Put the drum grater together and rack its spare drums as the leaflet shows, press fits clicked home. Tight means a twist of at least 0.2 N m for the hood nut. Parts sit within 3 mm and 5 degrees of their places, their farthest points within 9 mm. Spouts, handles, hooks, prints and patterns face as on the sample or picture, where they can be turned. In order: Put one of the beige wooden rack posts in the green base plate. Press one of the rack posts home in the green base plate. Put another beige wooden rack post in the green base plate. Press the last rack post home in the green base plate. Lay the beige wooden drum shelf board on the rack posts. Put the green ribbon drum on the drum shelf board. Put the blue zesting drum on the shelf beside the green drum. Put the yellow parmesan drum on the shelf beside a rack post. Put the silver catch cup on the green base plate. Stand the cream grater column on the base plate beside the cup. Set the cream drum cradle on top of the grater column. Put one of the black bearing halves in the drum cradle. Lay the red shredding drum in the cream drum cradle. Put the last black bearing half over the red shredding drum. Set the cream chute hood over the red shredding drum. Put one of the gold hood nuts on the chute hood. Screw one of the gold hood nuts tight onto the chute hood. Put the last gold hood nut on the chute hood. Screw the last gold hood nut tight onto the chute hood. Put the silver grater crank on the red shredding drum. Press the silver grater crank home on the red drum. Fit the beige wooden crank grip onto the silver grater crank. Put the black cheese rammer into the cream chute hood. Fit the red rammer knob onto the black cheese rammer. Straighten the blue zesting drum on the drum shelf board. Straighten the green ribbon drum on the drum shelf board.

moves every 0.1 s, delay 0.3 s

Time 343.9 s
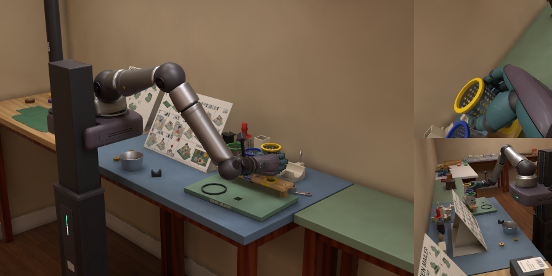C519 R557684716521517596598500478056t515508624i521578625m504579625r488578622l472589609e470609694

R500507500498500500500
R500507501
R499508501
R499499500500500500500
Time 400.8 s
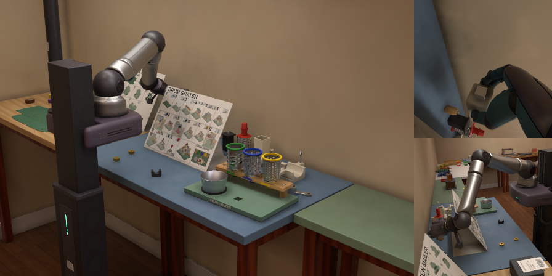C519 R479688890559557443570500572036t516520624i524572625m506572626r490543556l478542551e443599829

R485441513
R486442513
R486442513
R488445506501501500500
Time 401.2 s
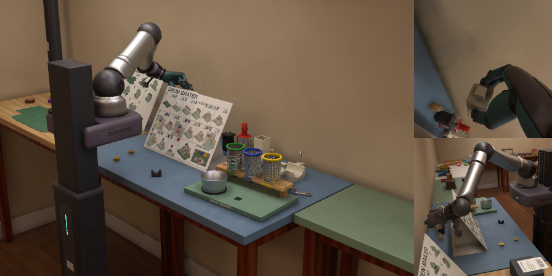C519 R474669895559557443570500572036t516520624i524572625m506572626r490543556l478542551e440591827

R493449496503503500500
R500455480506504500500
R508462463509506500500
R514467449511508500500
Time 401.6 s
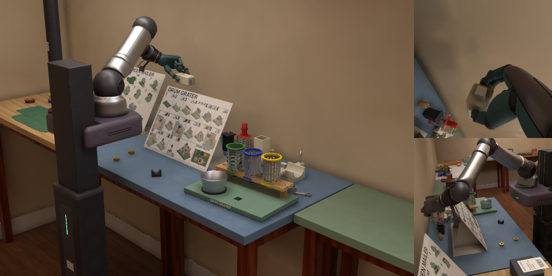C519 R470651899558558443570500571036t516520624i524572625m506572626r490543556l478542551e436585825

R518470441513510500500
R519472437513510500500
R519473436513510500500
R519474435513510501500
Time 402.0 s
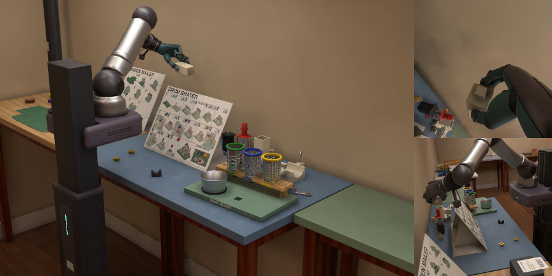C519 R472639888554564445575493566036t516520624i524572625m506572626r490543556l478542551e440571812

R519474435514510501500
R520477434514510501500
R520480433514511500500
R521486431514511500500
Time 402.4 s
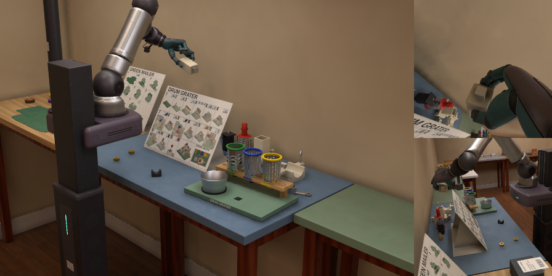C519 R478631867548572450582484556036t516520624i524572625m506572626r490543556l478542551e440557793

R521491429514511500500
R522495427515511501500
R522496426515511501500
R522497426515511501500
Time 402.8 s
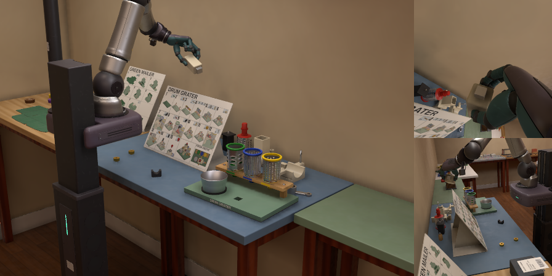C519 R484625846543580457587476542036t516520624i524572625m506572626r490543556l478542551e432547773

R522497426515511500500
R521498426515510500500
R521498426515510500500
R521498426514510500500
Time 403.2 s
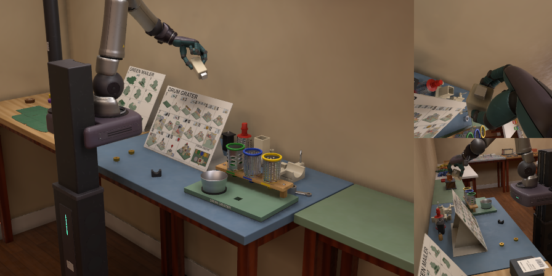C519 R491625823537587467592471527036t516520624i524572625m506572626r490543556l478542551e415542757

R521498427515511501500
R522498427515511500500
R522498426515511500500
R522498426514511500500
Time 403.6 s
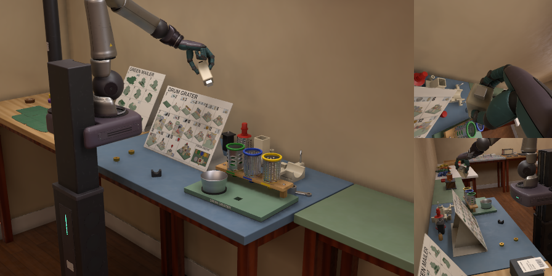C519 R498625799534591478594468511036t516520624i524572625m506572626r490543556l478542551e398543751

R521498426514511500500
R521501428515510500500
R520506430515510500500
R519516435515510500500
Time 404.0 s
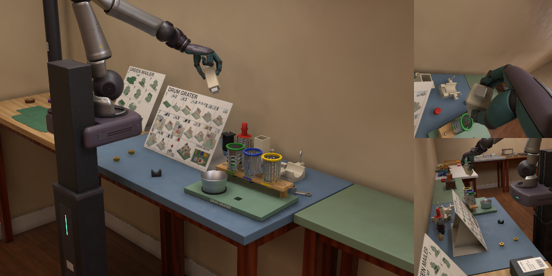C519 R505625776531595490595468494036t515520624i524572625m506572626r490543556l478542551e390544750

R517528442514511500500
R514533452512510500500e540494516
R510531465509508501500e538496514
R506525476507505500500e531498508
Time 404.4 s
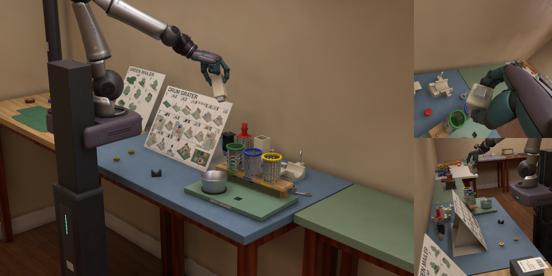C519 R512628754530595503593471478036t515520624i524572625m506572626r490543556l478542551e395543752

R504521482506504500500
R503519483505504499500
R504519482505504500500
R506529476507506500500
